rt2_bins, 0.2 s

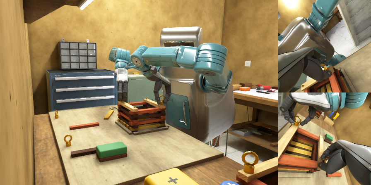R 500 12 145, 0 0 -100, 47 88 -1, 14, tips 16 34 122, 21 59 123, 4 68 125. L 375 151 142, 0 0 -100, 99 14 0, 20, tips 17 -30 124, 21 -63 125, 4 -67 125. Base. Camera 877 891 338, -46 -87 -18, -89 46 1

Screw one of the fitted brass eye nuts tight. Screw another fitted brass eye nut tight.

0 130 126 128 128 128 202 169 128 126 129 128 130 129 128 127 128 128 129 127 129 128 201 168 128 128 128 128 127 128 128 128 128 128 128 128
